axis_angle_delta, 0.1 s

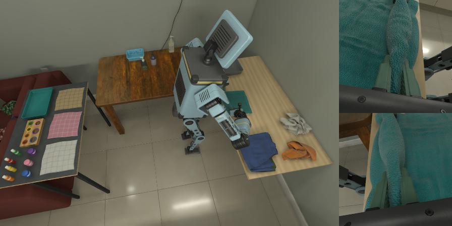R 312 -67 841, -5 84 -54, 100 7 1, 14. L 306 114 840, -2 -84 -54, -100 2 0, 13. Base. Camera -337 -923 2207, 5 55 -83, 99 -15 -4

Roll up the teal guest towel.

right position: 0.0 -0.1 1.3; rotation: 0.36 0.08 -0.93 3.2; gripper: 0.8
left position: 0.1 0.0 1.3; rotation: -0.71 -0.04 0.70 1.8; gripper: 0.6
base: 0.0 0.0 0.0
